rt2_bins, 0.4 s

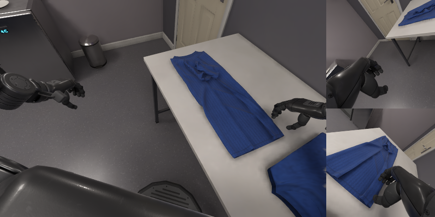R 470 -354 916, 0 0 -100, 70 72 1, 45, tips 15 17 124, 21 77 125, 4 77 125, -13 77 122, -28 79 109. L 329 437 964, 9 0 -100, -99 -8 -9, 40, tips 15 -19 125, 21 -74 125, 4 -74 126, -12 -75 122, -28 -77 109. Base. Head 15 54. Camera 65 19 1425, 55 15 -82, 26 -97 0

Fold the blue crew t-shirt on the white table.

0 121 112 93 128 128 131 134 128 128 128 128 128 128 128 128 128 128 128 128 128 128 128 128 128 128 128 128 128 149 128 128 128 128 128 128 128 128 128 128 128 128 128 128 128 128 128 128 128 128
